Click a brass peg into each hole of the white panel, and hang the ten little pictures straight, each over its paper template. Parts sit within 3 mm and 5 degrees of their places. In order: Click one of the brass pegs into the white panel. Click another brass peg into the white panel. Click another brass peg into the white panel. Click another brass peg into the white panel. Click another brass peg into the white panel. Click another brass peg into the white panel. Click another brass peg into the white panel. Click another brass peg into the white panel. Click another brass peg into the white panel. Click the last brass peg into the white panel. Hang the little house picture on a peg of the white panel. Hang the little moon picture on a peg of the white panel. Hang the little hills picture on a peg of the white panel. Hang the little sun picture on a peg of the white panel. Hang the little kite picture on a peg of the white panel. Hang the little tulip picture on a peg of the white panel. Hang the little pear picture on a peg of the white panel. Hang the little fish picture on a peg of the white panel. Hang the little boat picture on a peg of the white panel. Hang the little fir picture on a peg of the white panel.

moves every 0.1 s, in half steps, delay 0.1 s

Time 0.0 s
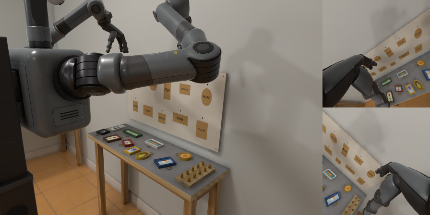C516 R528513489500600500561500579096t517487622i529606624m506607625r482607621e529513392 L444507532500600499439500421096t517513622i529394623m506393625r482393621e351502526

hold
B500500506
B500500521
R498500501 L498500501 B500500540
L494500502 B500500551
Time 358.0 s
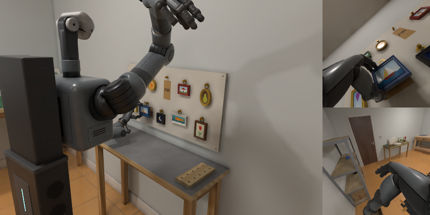C516 R518488390570571506508500400096t517490623i529604624m506604624r487540566e501508478 L467607607572499569503600499069t517495624i528410625m506409625r486457556e377620506

L513500518
L512504513
L509508509
L509510509
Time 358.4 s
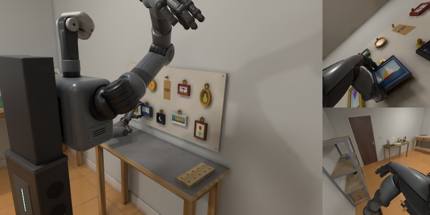C516 R519488390570571506508500400096t517490623i529604624m506604624r487540566e501508478 L469608610572499569503600499069t517495624i528410625m506409625r486457556e380618510

L510506510t501477499i499512501m500511499
L509506509t500490500i500506500m500505499
Lt499500500i500499500m500499500
Lt500501500i500499500
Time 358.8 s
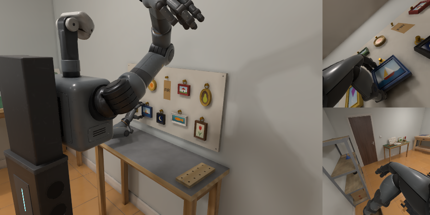C516 R518488390570571506508500400096t517490623i529604624m506604624r487540566e501508478 L471609612572499569503600499070t517496624i528409625m506409624r486457556e382617512

Lt500501500i500498500m500499500
Lt500502500i500498500m500498500
Lt500503500i500497500m500496500
Lt500510500i501492500m500489500r500502504
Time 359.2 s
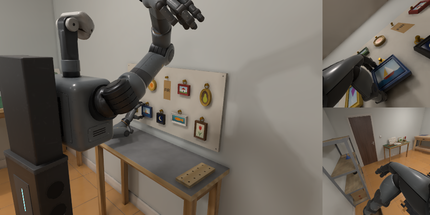C516 R518488390570571506508500400096t517490623i529604624m506604624r487540566e501508478 L471609612572499569503600499075t517498624i528406625m506407624r486457556e383617512

Li501494500m500486500r500501505
Li500496500m500487500r500501505
Li500499500m500492500r500501506
Lr500501505
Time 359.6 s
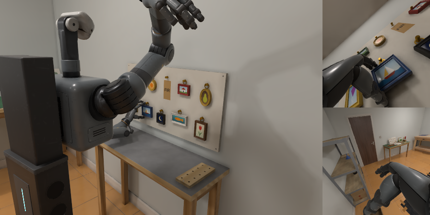C516 R518488390570571506508500400096t517490623i529604624m506604624r487540566e501508478 L471609612572499569503600499094t517508623i529399625m506395624r487459561e383617512

Lm500499500r500501504
Lm500501500r500500502
Lm500502500
Lm500503500
L491502491m500503501
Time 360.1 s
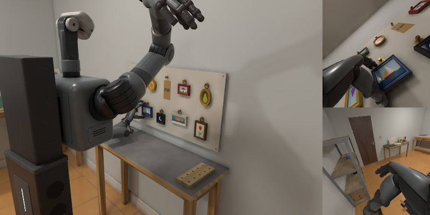C516 R518488390570571506508500400096t517490623i529604624m506604624r487540566e501508478 L471609612572498569503600499096t517508623i529399625m506392624r487460567e383617513

L478502476t500499500i500501500m500502501
L468500469503500508500t500495500i500505500m500506500
L462500468510500517500t500495500m500511500
L464500474516502528500t500495500i500505500m500512500
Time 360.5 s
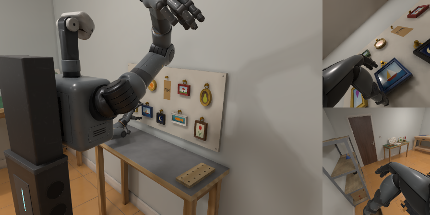C516 R519488390570571506508500400096t517490623i529604624m506604624r487540566e502508478 L466609607572500570499600501088t517505624i528403625m506398625r487460567e378619508

L474502484518504539500t500496500i500505500m500505500
L480502493522504543500t500498500i500501500
L480502497525506544500t500488501i500505501m500505500r500500498
L482502499523508542500t499499500i500501500m500501500r500501500
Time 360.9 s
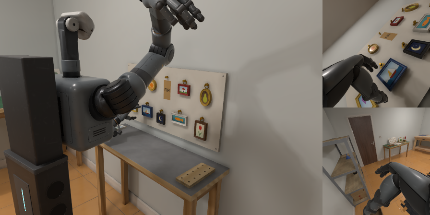C516 R518488390570571506508500400096t517490623i529604624m506604624r487540566e501508478 L461610604572510569474596514078t517500624i528407625m506406625r487460567e364618508

L482502499522508543500t500492500i500505500m500504500r500500499
L481502501522508543500t500504499i500499499m500499500r500500501
L481502501521510542500
L484502502521512542500
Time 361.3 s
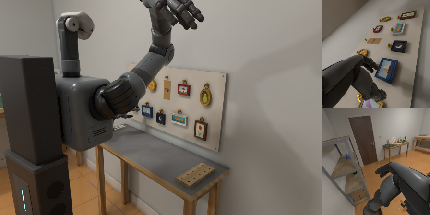C516 R518488390570571506508500400096t517490623i529604624m506604624r487540566e501508478 L456611604570523568443575534070t517495624i528410625m506409625r487460566e350611516

L484504505521514542500i500499500
L482502506521516542500
L480504507519516543500
L480504507519518543500
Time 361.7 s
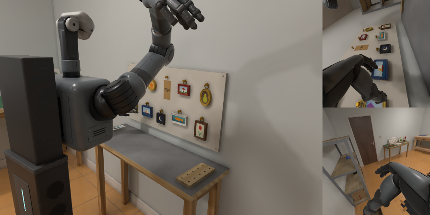C516 R518488390570571506508500400096t517490623i529604624m506604624r487540566e501508478 L452613604568534565428547550074t517498623i528408624m506408625r487460567e339596527

L480504507519520540500
L481504509519520540500
L481504509518522541500
L480504510517522540500
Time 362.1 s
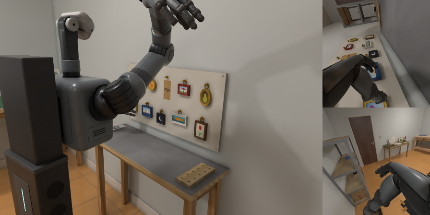C516 R518488390570571506508500400096t517490623i529604624m506604624r487540566e501508478 L449614605565544562426519564074t517499623i528408625m506408625r487460567e335578537

L481506511517524540500
L481506511517524540500
L481506511515526538500
L483508510514528539500
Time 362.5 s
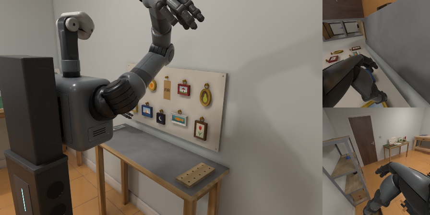C516 R518488390570571506508500400096t517490623i529604624m506604624r487540566e501508478 L445616608561554558437487577074t517499623i528408625m506408625r487460567e338563544

L484508512514528539500
L484508512514528537500
L484508512514530537500
L482508513512532536500
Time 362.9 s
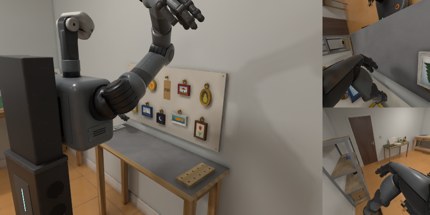C516 R519488390570571506508500400096t517490623i529604624m506604624r487540566e501508478 L440619610555565552466460585074t517499623i528408625m506408625r487460567e345556549

L485508513512532536500
L485510513512534533500
L487510512512534533500e546480519
L487510512510534535500e549482516
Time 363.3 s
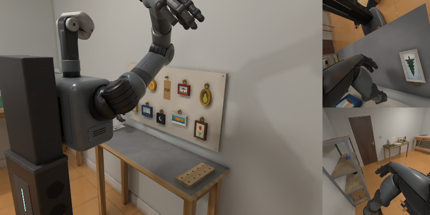C516 R519488390570571506508500400096t517490623i529604624m506604624r487540566e501508478 L436621613549574546501447585074t517499623i528408625m506408625r487460567e354553553

L485510513509536533500
L485512513508536531500
L487514512508538531500
L488512514508538529500
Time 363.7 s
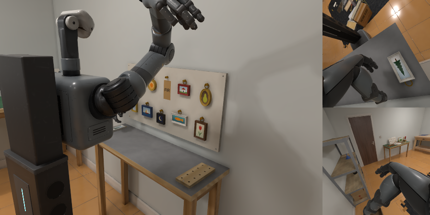C516 R518488390570571506508500400096t517490623i529604624m506604624r487540566e502508478 L432624616542582539536445575074t517499623i528408625m506408625r487460567e363550556

L488512514508540529500
L487512512506540528500
L488512511506540528500
L489512513504542526500
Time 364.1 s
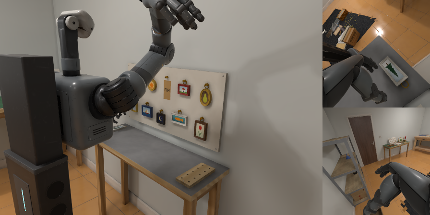C516 R518488390570571506508500400096t517490623i529604624m506604624r487540566e502508478 L429627619534588532568453556074t517499623i528408625m506408625r487460567e372549558

L488514514503542525500
L489514513503542525500
L490514510502542523500
L488514511499542523500
